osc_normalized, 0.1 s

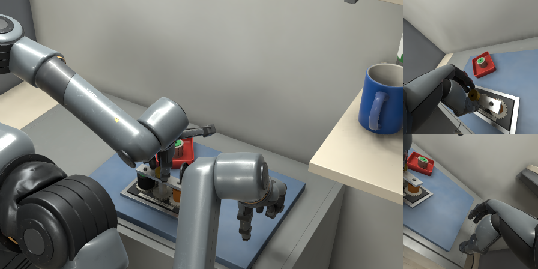R 433 -338 117, 1 0 -100, 100 -6 1, 60, tips 17 9 124, 27 85 125, 6 85 125, -13 40 67. L 495 -93 103, 0 0 -100, -69 -72 0, 31, tips 17 -23 124, 26 -71 125, 6 -71 124, -13 -40 66. Camera -315 -601 885, 72 37 -59, 46 -89 1

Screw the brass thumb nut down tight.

[0.000, 0.000, 0.000, 0.000, 0.000, 0.000, -0.25, 0.000, 0.000, 0.000, 0.000, 0.000, 0.000, 0.000, 0.000, 0.000, 0.000, 0.000, 0.000, -0.002, 0.001, 0.000, 0.000, 0.000, -0.059, 0.63, 0.000, -0.034, 0.000, -0.003, 0.035, 0.000, 0.000, 0.037, 0.000, 0.000, 0.000, 0.000]
